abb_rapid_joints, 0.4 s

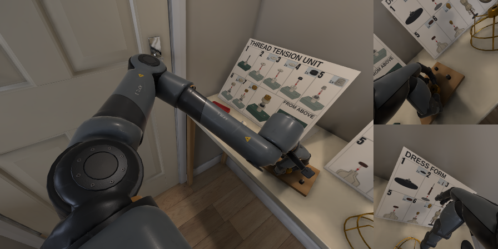R joints 95 67 -66 94 -108 95 -107, 592 -162 227, 0 0 -100, 88 -48 0, 96, tips 17 -13 122, 29 106 123, 6 107 125, -18 107 121. L joints 76 68 -87 130 45 -58 76, 528 66 17, -1 -1 -100, -95 31 1, 10, tips 17 -28 107, 25 -63 108, 6 -45 64, -14 -43 57. Torso joints 469. Camera 106 63 471, 49 55 -67, 75 -66 0
T_ROB_R: MoveAbsJ [95.0,66.9,-66.0,94.1,-108.5,95.3,-106.7], vmax, fine, tool0;
T_ROB_R: g_MoveTo 96.0;
T_ROB_R: Set_thumb [16.8,-12.7,121.9];
T_ROB_R: Set_index [29.1,106.0,123.5];
T_ROB_R: Set_middle [5.6,107.0,124.6];
T_ROB_R: Set_ring [-18.0,106.8,121.1];
T_ROB_L: MoveAbsJ [75.7,68.0,-86.5,129.6,44.8,-57.9,76.0], vmax, fine, tool0;
T_ROB_L: g_MoveTo 9.8;
T_ROB_L: Set_thumb [17.3,-27.7,107.5];
T_ROB_L: Set_index [25.4,-63.2,108.5];
T_ROB_L: Set_middle [5.6,-44.6,63.6];
T_ROB_L: Set_ring [-13.5,-42.8,56.7];
Set_torso [469.4];

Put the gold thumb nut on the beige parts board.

T_ROB_L: g_MoveTo 10.7;
T_ROB_L: Set_thumb [16.5,-26.5,106.6];
T_ROB_L: Set_index [25.5,-64.3,108.5];
T_ROB_L: Set_middle [5.6,-44.7,63.5];
T_ROB_L: Set_ring [-13.6,-41.9,56.7];
